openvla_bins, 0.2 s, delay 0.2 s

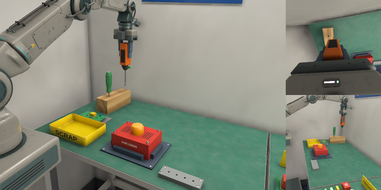R -86 -199 1124, -3 93 36, 84 22 -50, 42. Base. Camera 486, 4 -94 -35

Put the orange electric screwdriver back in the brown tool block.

123 133 133 128 128 128 73 128 128 128
